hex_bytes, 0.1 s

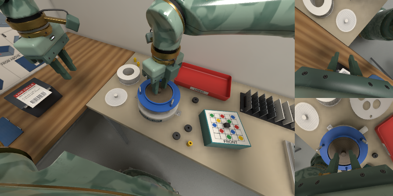R 43 293 244, 0 100 -1, 79 1 61, 30. L -254 242 269, 1 100 0, -3 0 -100, 30. Base. Head 17 56. Camera 406, 0 83 56, 100 0 0

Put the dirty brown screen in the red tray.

7FC7FE810800800800B9F800800800800800800B9C800800800800800
